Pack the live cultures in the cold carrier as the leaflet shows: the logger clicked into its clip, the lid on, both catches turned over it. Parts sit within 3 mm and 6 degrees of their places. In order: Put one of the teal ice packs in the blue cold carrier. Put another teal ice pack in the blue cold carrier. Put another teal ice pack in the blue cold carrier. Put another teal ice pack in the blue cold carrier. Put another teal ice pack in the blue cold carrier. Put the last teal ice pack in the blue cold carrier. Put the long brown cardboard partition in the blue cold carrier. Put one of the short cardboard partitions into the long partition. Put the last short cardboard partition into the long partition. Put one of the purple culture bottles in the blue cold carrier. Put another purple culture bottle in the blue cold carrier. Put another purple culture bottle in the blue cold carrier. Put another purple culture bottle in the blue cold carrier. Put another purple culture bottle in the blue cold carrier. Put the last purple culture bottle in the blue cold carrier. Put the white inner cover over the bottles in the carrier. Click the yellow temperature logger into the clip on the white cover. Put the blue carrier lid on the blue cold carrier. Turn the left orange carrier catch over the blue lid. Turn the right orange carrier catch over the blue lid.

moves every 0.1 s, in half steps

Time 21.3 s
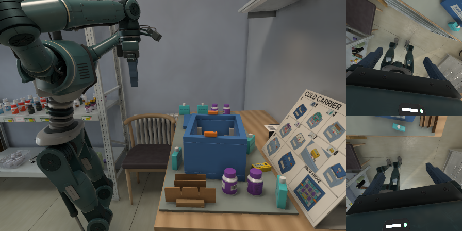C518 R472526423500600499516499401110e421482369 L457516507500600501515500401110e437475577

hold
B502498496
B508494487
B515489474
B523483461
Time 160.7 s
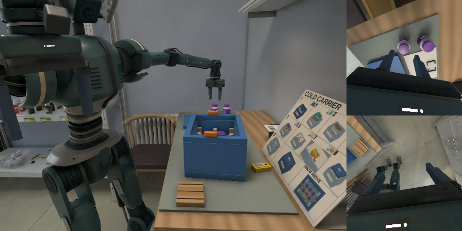C518 R458526327500600499452499412110e385482316 L566582581500600500581500441052e498512552

hold
L501502502
hold
L500500500
hold
hold
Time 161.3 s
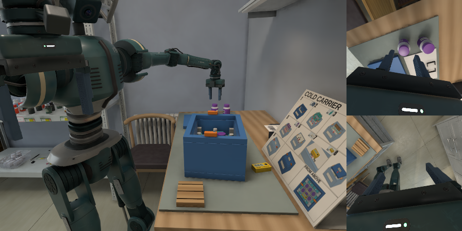C518 R458526327500600499452499412110e385482316 L566583582500600500581500441052e499512552

L500510500
L500522500
L500534500
L499540498
L500536500
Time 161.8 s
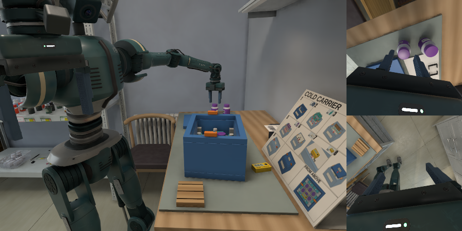C518 R458526327500600499452499412110e385482316 L566588581500600500581500441052e501513550

L500528500500498500460
L500516500500498500460
L498504501500500500460
L500500500500502500460
L502500499500500500466
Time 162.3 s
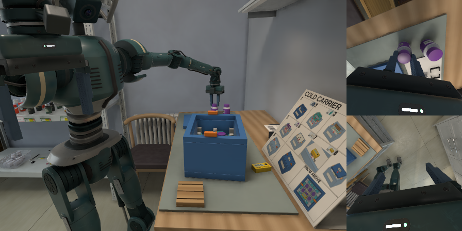C518 R458526327500600499452499412110e385482316 L566593582500600500581500442033e503514549

hold
L502496499
L499484496
L496466488
L489450465498500501500
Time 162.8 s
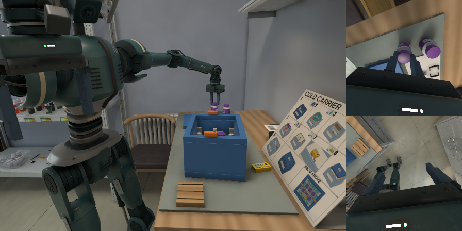C518 R458526327500600499452499412110e385482316 L566590580500600500581500442032e500513551

L485438437498502501500
Re500500500 L481440410e437496533
L476446391
L472456381498502501500
L471460379
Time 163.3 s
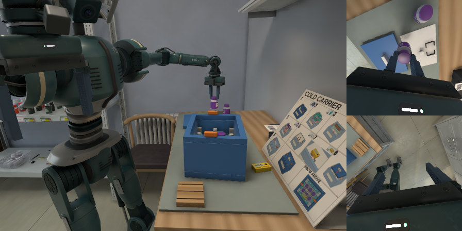C518 R458526327500600499452499412110e385482316 L560575556500600500580500441032e486511558

L473460378498504501500
L473460378
L471462376e512504496
L473462375498504501500e524504491
L474460377e535500487
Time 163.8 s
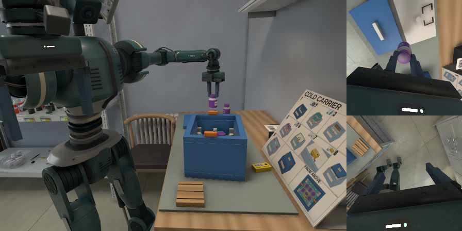C518 R458526327500600499452499412110e385482316 L553564524501600500579500438032e486511558

L474460377497504503500e546496481
L473460375
L471460376500504503500
L471460376
L473460378498504501500
